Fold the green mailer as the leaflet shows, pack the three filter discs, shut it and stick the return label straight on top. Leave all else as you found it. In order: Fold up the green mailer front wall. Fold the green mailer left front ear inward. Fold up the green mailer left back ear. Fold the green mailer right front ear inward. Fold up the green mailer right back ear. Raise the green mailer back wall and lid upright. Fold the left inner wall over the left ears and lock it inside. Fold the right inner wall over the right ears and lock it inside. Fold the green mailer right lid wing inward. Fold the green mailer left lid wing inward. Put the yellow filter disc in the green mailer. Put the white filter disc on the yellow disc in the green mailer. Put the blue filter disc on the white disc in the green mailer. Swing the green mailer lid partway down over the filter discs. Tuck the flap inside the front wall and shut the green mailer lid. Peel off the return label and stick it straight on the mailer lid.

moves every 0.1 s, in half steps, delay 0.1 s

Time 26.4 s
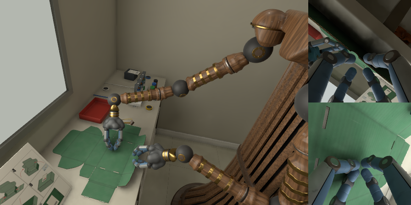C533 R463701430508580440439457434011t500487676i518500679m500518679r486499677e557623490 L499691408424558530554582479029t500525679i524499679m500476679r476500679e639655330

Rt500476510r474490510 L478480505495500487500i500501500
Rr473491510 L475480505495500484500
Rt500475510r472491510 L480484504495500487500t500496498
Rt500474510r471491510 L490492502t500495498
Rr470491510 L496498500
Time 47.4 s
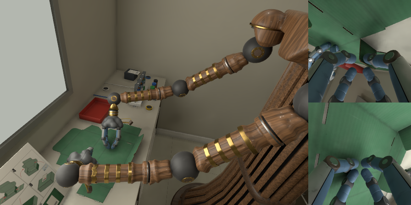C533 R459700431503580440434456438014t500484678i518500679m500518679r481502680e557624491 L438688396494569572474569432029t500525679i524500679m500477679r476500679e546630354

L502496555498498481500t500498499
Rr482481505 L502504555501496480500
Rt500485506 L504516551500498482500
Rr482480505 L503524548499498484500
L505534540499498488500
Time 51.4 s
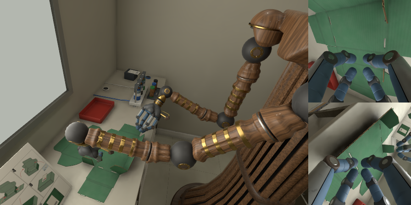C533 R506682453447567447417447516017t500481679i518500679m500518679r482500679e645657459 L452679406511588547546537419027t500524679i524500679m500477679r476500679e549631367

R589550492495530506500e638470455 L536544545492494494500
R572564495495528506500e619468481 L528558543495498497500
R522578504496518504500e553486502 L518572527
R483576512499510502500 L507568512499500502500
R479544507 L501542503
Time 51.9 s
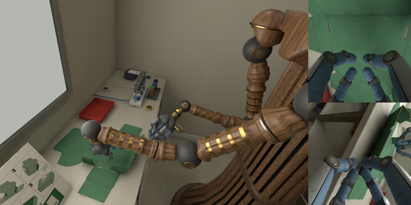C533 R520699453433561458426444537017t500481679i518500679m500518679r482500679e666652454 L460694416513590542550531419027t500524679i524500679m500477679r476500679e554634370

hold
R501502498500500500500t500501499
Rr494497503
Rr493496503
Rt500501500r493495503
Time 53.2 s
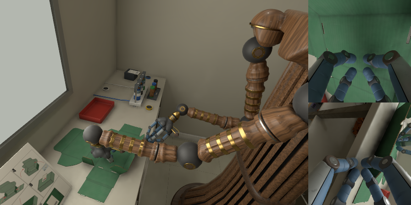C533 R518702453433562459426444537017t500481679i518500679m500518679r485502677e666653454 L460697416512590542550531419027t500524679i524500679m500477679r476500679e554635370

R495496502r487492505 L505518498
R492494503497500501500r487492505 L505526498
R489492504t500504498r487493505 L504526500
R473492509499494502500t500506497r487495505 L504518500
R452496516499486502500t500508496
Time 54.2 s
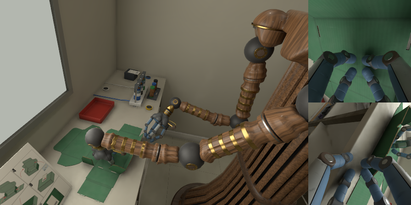C533 R516700455445565447417453529021t500472682i514500677m500513677r482499678e653656460 L460701416512590542550531419024t500521677i524500679m500477679r478500678e554635369

Lt500508504
Lt500509504r496501502
Lr496500502
R489492499 Lt500509504
R494482499 Lr495500502
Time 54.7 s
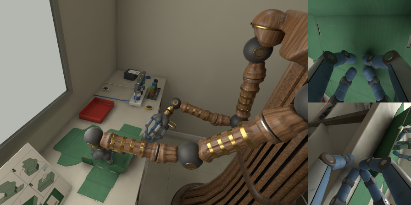C533 R515699455444565448417452529022t500470683i512499675m500512675r487500676e653656460 L460700416512590542550531419025t500522678i524500679m500477679r477501678e554634369

R499474497 L504508497t500510505
R504472496 L504508497r495499503
R512482493t500503499i497501499m500498499r503500498 Lt500511505
Rt500502499i496501498m500496498r504500497
Rt500503499i495501498m500495498r505500497 Lr495499502
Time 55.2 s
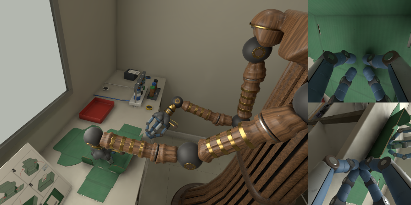C533 R516695455442563449419449529007t500485676i512499675m500512675r488499676e656656459 L460700416512590542550531419026t500522678i524500679m500477679r477501679e555635369

Rt500497502i506501503m500507503r494501503 Lt500511504
Rt500496503 Lt500512504r495498502
Rm500506503
Lt500512505r494498502
R504498497 Lt500512505
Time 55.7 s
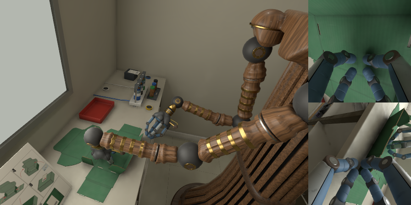C533 R516695455442563449419449529016t500482679i517500678m500518679r483500678e656655459 L460700416512590542550531419026t500523678i524500679m500477679r476500679e555635369

hold
Lt500513505
hold
Lt500513506r496501502
R499500497
R495508497503508504500 L505516498
R490518497504514506500 L506522496
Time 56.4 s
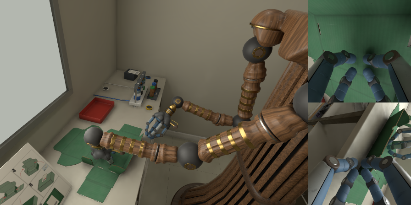C533 R516695454440563450420448530017t500482679i517500678m500518679r482500678e657655458 L460700416512590542550531419027t500523678i524500679m500477679r475499679e555635369

R491522496504518506500 L504526496r497501502
R485520499504514506500 L504530497501502498500t500514506r497502502
R465512507503498504500 L504530497t500515506r497503502
R445504517502484501500 Lr497504502
R437500520500476500500 Lr496505502
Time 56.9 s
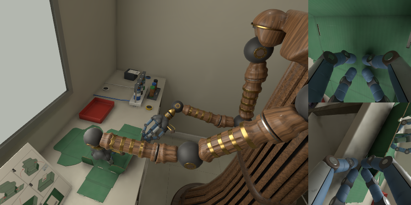C533 R508699456436561453423444531016t500482679i517500678m500517679r482500678e652656460 L460701415512590542550531419024t500521677i524500679m500477679r477497678e553634369

R437500514500472500500 Lt500517507
R437500505500468500500 Lr495506503
R440498495500464500500
R446498487501464498500m501502501 Lt500518507r495507503
R452498481501464498500 Lr494507503
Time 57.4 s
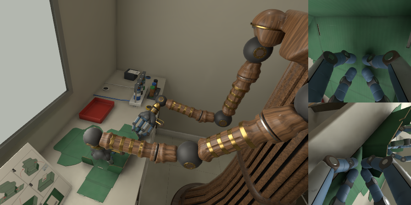C533 R493699456453561436417444507016t500482679i517500678m500517678r482500678e624657469 L460700416513590542550530419025t500521677i524500679m500477679r477498679e553634369

R459498475503462499500 Lr494507503
R466498474502462501500 Lr494507503
R473498473500464500500 Lr494508503
R478498471501464498500i501500501 Lr493508503
R484498470503464499500 Lt500517507
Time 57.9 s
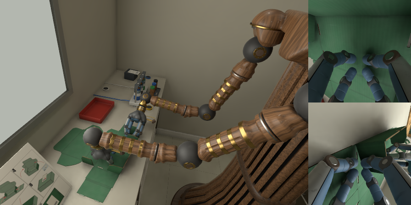C533 R485699450478561424420444478017t500482679i517500678m501519679r482500678e600652476 L460700416513590542550531419026t500522677i524500679m500477679r477499679e553634369

R489500468503464499500m499500500
R494500468501462498500 Lr493508503
R496500467500462500500i502500501 Lr492509503
R500500464500464500500
R508500461502464501500
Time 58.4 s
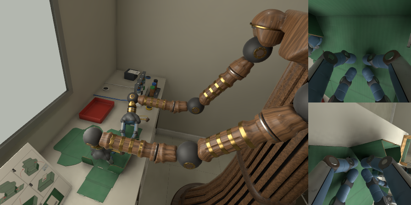C533 R484699442503561421432444454017t500482679i517500679m500519679r482500678e585645478 L460700416513590542550530419026t500522678i524500679m500477679r477499679e554634369

R513498460503464499500 Lt500517508
R514500467501470498500 Lr491509503
R502500496500498500500
R489500526500524500500i500501500 Lt500518507
R489500541500538500500i499500499
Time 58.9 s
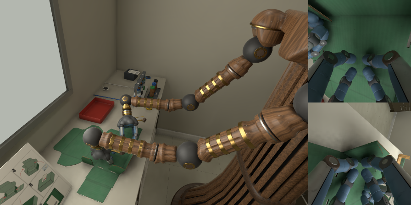C533 R485699438515561422439444444017t500482679i519500679m500519679r482500678e577641479 L460700416513590542550531419025t500522678i524500679m500477679r477501678e554634369

R494500544500540500500 Lr490507504
R502500546500538500500 Lr490506504
R510500547500538500500
R525502557500536500500
R530500566501528503500
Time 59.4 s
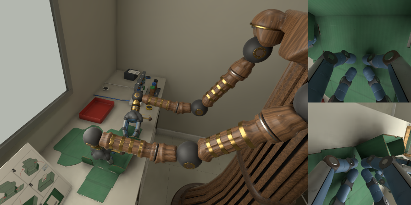C533 R487699452487562423423444469017t500482679i518500678m500519679r482500678e596650478 L460700416513590542550531419026t500522678i524500679m500477679r477501678e554634369

R507494566507512512500 Lr489505505
R475488559514496522500
R450486542516486526500 Lt500519507
R438486527518482527500 Lr488504505
R432486520520482528500
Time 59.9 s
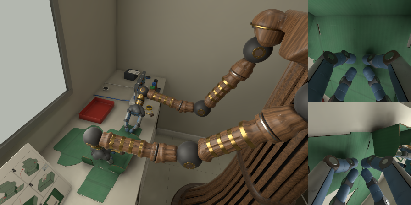C533 R479696466476566429436434461017t500482679i518500678m500519679r482500678e594649481 L460700416513590542550531419026t500522678i524500679m500477679r477502678e553634369

R431486517520482528500
R432486516520480528500 Lr488503505
R434490516518482527500
R437502516517484524500 Lr487502506
R447512512516486521500
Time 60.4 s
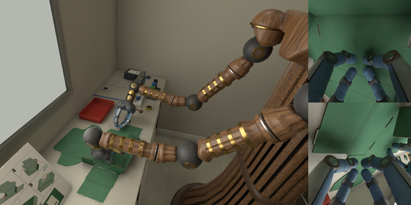C533 R461694472471571436462430440017t500482679i518500678m500519679r482500678e580642486 L460700416513590542550531419026t500522678i524500679m500477679r477502678e554634369

R471510506
Lr486501506
R501500498502502501500
Lr486500506
R499502497t500497500i504500501m500503500r496500501 Lr485500506
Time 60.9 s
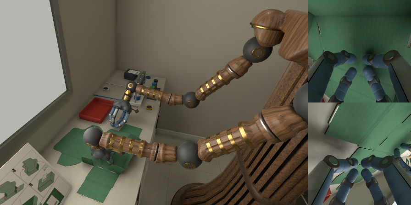C533 R457696473469572438468431435017t500482679i518500678m500519679r482500678e578640487 L460700416512590542550531419026t500522678i524500679m500477679r477502678e554634369

R499508497t500494500i506500501m500505500r494500501 L505532498
R499514497t500495500 L505534498t500518508
R502516496r497500500 L504536497r485499507
R500516496 L504538497r484499507
R497510492 L504538500
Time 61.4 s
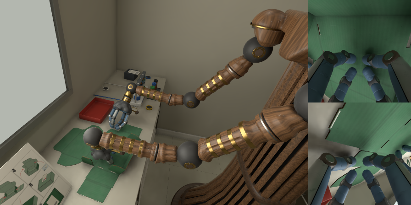C533 R457699473469572438468431436027t500476679i523500679m500523679r477500679e578640486 L460700416513590542550531419025t500521678i524500679m500477679r478500678e553634369

R494504486
R493502483500500500500 L505538503r483500507
R495502484499500502500
R496498489496500503500 Lt500520508
R498496490491500505500 Lr482499507
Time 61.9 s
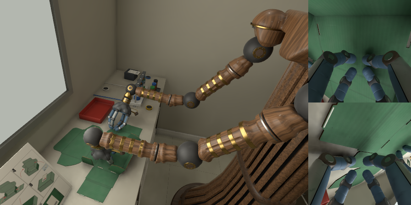C533 R456699470468571438468430436030t500474680i523500679m500523679r477500679e578640486 L460700416512590541550530419025t500521678i524500679m500477679r478501678e553634369

R499496493488500505500 L506538505t500520507
R499494493488500507500t500504499
R498490490483500507500t500506498 Lt500520507r481498507
R499484488480500508500t500507497
R498480486482498509500t500509496
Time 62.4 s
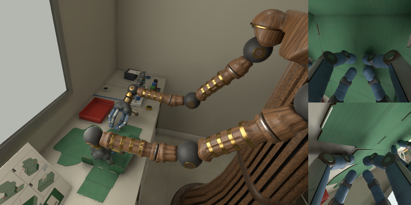C533 R457696471465563431472422444033t500471681i523500679m500523679r477500679e579641486 L460700416512590541550530419026t500523677i524500679m500477679r478502678e553634369

R495480482486498506500t500510496 Lt500519508r480497508
Lr480496508
R495500482495500502500t500505499
R495504487t500499501
Rt500495504 Lr479496508
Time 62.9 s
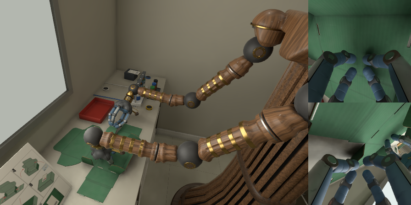C533 R456692470463557426475418449017t500486674i523500679m500523679r477500679e579641487 L460700416512590541550530419026t500522677i524500679m500477679r478501678e554634369

Rt500491505 Lr479495508
R496504489t500489506
R495496484503500499500t500487506 Lr478495508
R493488479505500498500t500487507
R489484472508500497500t500488506
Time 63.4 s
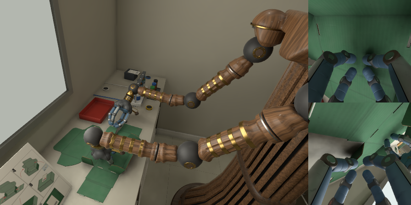C533 R456691470463558427474418448023t500481676i523500679m500523679r477500679e579641486 L460700416512590541550530419026t500522677i524500679m500477679r478501678e554634369

R488484470509500495500t500490505 Lr477495509
R488484465509498495500t500490505
R488486465509498495500t500491504
R486494455512500495500 Lr476495509
R483500445513500495500 Lt500520509
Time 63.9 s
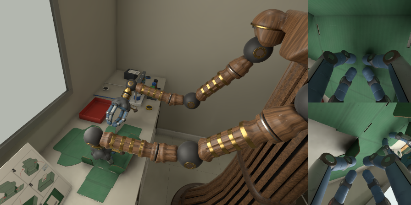C533 R454685463467568434470426439025t500478678i523500679m500523679r477500679e577641484 L460700416512590541550530419026t500522677i524500679m500477679r478500678e553634369

R481506435511500496500
R480512437506500496500t500486507 Lr475495509
R483518440t500483508
R485524446t500481509
R488532452t500479509 Lr474497509
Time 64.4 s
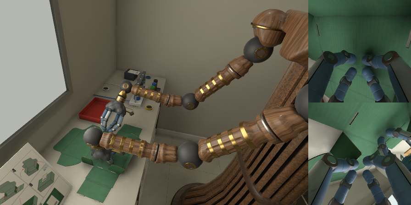C533 R449685447470572438469431435026t500478679i523500679m500524679r477500679e574639479 L460700415512590542550530419024t500521678i524500679m500477679r478499678e553634369

R488538456t500485505 Lt500522508
R488536461t500497501
R492538467t500502499 Lt500522508r473497509
R500506496t500505498 Lt500522508r473497509
R510464534t500506497
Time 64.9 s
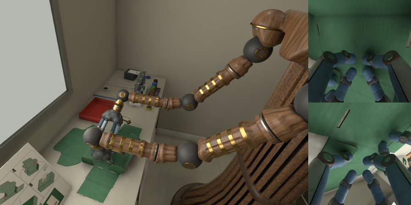C533 R447693440469572438468431435036t500467683i523500679m500523679r477500679e572639476 L460700416512590541550530419025t500521678i524500679m500477679r478499678e554634369

R517452564t500506497 Lr472498509
R519464574t500506498 Lt500522508
R516476566504504491500t500505499
R512482548510510480500t500503499
R504486529512514475500 Lr471497509
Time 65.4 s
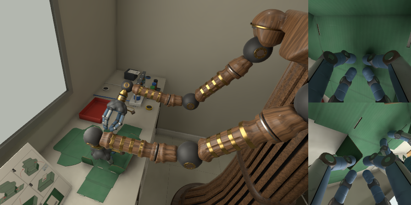C533 R452684456472576441462435434028t500476680i523500679m500523679r477500679e575639481 L460700416512590541550530419026t500522678i524500679m500477679r478500678e554634369

R497488514515518474500
R497492505516522472500
R496494500515522474500 Lr470497509
R496498500516524477500
R495502502518526478500
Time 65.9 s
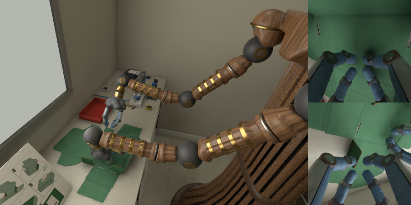C533 R452682459480587456438454437028t500476679i523500679m500523679r477500679e569636480 L460700416512590541550530419026t500522678i524500679m500477679r478500678e554634369

R493502501518526478500
R494502499515524478500 Lr469498509
R494502499517526479500
R495504497517526479500
R494502499511516487500 Lr468498509
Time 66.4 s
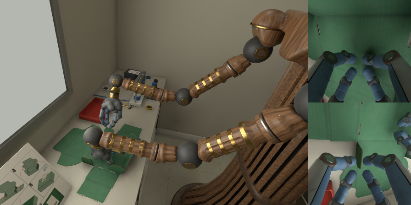C533 R451683460492596475415480452028t500476679i523500679m500523679r477500679e560629477 L460700416512590541550530419026t500522678i524500679m500477679r477500678e554634369

R497502501504506496500
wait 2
Lr467498509
hold
R498502499
R496504498 Lr467498509
hold
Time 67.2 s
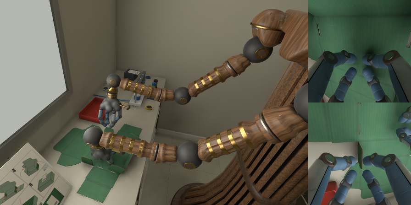C533 R451683460493597477413483454028t500476679i523500679m500523679r477500679e559628476 L460700416512590541550530419026t500522678i524500679m500477679r477499678e554634369

hold
Lr467499509
hold
R499502497501500498500t500496500i504500500m500504500r496500500 L508530502
R495504487506500496500t500494500i506500500m500506500r494500500 L508512502502500501500
R494508481511500496500t500495500 L514498503502498501500r467500509
R498514486512500499500i504500500 L531494509500494500500t500518506r471501508
